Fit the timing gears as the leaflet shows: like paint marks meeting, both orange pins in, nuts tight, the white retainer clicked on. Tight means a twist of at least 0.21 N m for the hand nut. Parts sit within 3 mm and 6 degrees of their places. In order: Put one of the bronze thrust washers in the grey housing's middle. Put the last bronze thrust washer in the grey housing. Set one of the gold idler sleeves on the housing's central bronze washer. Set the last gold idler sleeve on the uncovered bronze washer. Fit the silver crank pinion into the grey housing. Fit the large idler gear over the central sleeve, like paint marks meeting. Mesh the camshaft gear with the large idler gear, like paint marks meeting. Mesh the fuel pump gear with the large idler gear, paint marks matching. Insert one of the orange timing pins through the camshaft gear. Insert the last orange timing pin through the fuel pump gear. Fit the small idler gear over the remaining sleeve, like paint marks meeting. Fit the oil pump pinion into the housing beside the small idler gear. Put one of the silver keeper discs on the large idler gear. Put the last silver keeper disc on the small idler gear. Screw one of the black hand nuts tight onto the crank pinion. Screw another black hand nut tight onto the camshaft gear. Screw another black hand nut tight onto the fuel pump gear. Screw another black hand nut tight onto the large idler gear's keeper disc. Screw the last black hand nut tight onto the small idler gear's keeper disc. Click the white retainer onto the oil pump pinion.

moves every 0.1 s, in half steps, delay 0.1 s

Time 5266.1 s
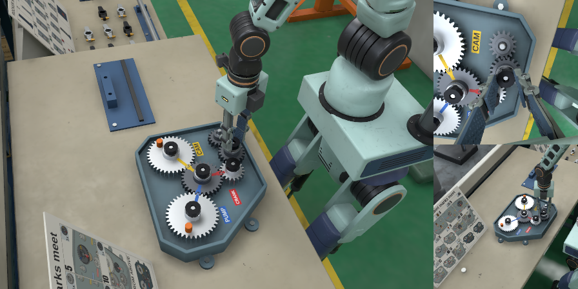C549 R524679410500600500572500570031e570534417

hold
hold
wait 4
R500500500500500500478
hold
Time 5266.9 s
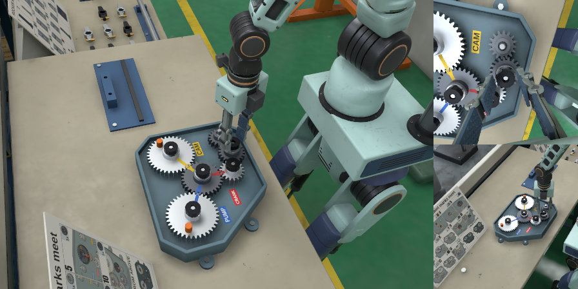C549 R524679410500600500572500570041e570534417

hold
hold
hold
hold
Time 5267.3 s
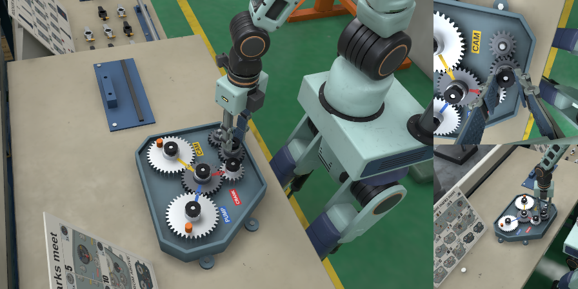C549 R524679410500600500572500570032e570534417

hold
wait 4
R500500500500500500514
R500500500500500500509
hold
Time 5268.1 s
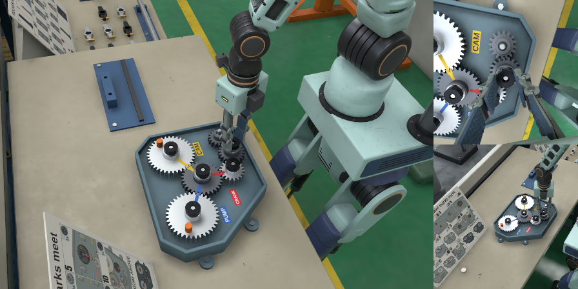C549 R524679410500600500572500570035e570534417

hold
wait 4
R500500500500500500478
hold
hold
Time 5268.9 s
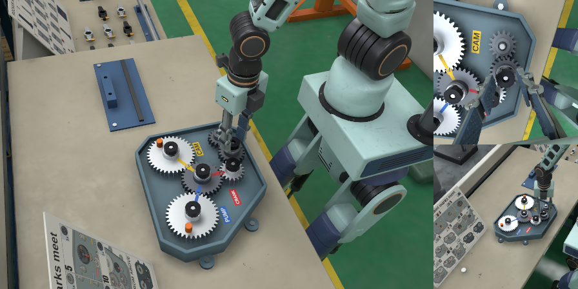C549 R524679410500600500572500570038e570534417

hold
hold
hold
hold
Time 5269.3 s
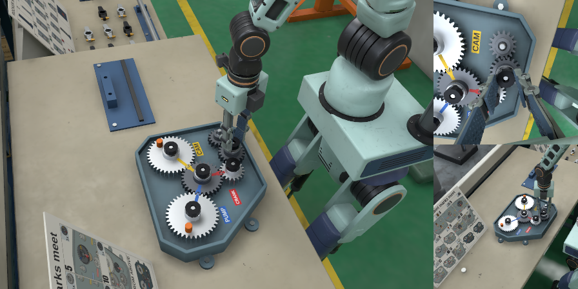C549 R524679410500600500572500570031e570534417

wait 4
R500500500500500500514
R500500500500500500509
hold
hold
